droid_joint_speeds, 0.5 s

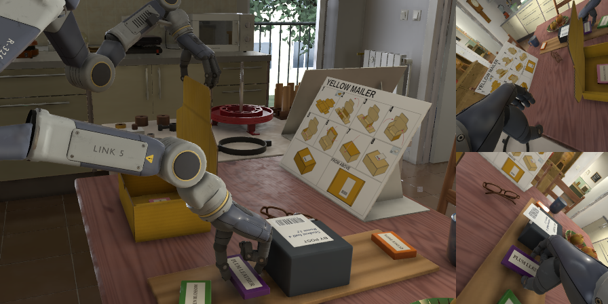R joints -24 -37 29 105 11 -35 10, 304 -309 794, 0 0 -100, 98 -20 0, 26, tips 15 18 124, 15 74 125, 6 44 69, -9 40 61, -21 40 54. L joints 24 39 -5 80 39 -106 -64, 522 259 1005, -2 3 -100, -50 86 4, 47, tips 15 -16 124, 21 -78 125, 4 -78 125, -13 -78 122, -28 -80 110. Torso joints 683. Base. Camera -99 -899 1219, 51 81 -30, 85 -53 1

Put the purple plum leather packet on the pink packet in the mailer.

[0.00, -0.07, 0.08, 0.31, 0.07, -0.26, -0.01, 0.88, 0.000, 0.000, 0.000, 0.000, 0.000, 0.000, 0.000, 0.000, -0.007, -0.001, 0.001, -0.005, -0.001, 0.000, -0.004, 0.00, 0.00, 0.00, 0.00, 0.00, 0.00, 0.00, 0.51, 0.000, 0.000, 0.000, 0.000, 0.000, 0.000, 0.000, 0.000, 0.000, 0.000, 0.000, 0.000, 0.000, 0.000, 0.000, 0.000, 0.000, 0.000, 0.000]
